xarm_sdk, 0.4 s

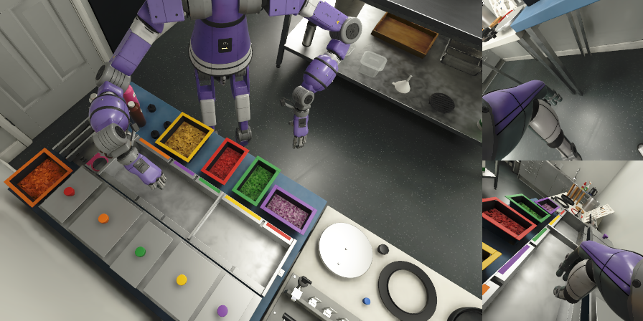R 501 -319 980, 2 -1 -100, 72 70 1, 17, tips 15 31 124, 24 63 125, 6 63 126, -10 40 66. L 273 279 750, -25 0 -97, -97 1 25, 96, tips 15 12 123, 21 -106 124, 4 -106 125, -13 -107 122. Base. Camera 921 -136 1894, -43 11 -89, 19 98 3
right.set_servo_cartesian([500.6, -318.6, 979.5, 179.5, 0.9, 134.2])
right.set_gripper_position(154)
right.move_thumb(15.1, 30.8, 124.1)
right.move_index(23.7, 63.0, 125.4)
right.move_middle(6.3, 63.4, 125.5)
right.move_ring(-10.0, 40.5, 65.7)
left.set_servo_cartesian([273.4, 278.8, 750.5, 165.8, -0.2, -90.3])
left.set_gripper_position(850)
left.move_thumb(15.1, 12.0, 123.1)
left.move_index(21.1, -105.7, 124.2)
left.move_middle(4.0, -106.2, 125.3)
left.move_ring(-12.5, -106.9, 121.5)
base.move(0.0, 0.0, 0.0)

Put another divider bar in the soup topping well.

right.set_servo_cartesian([432.5, -393.3, 976.3, 180.0, 0.4, 134.2])
right.set_gripper_position(153)
right.move_thumb(15.0, 30.7, 124.1)
right.move_index(24.3, 62.2, 125.4)
right.move_middle(6.3, 63.5, 125.5)
right.move_ring(-10.1, 41.1, 64.9)
left.set_servo_cartesian([273.2, 278.9, 750.3, 165.7, -0.1, -90.3])
base.move(0.0, 0.1, 0.0)
